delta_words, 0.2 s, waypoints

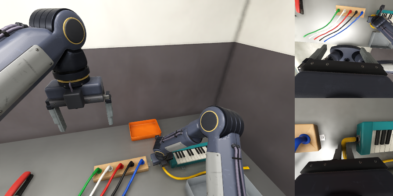R 83 739 482, 8 97 25, 95 -14 26, 14. L -160 251 281, 0 100 0, 98 0 22, 110. Base. Camera 1628, 0 53 85, 100 0 0

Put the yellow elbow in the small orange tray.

R left 8 near 2 tipnear 2 cw 1 tipright 2 close 14 L right 0
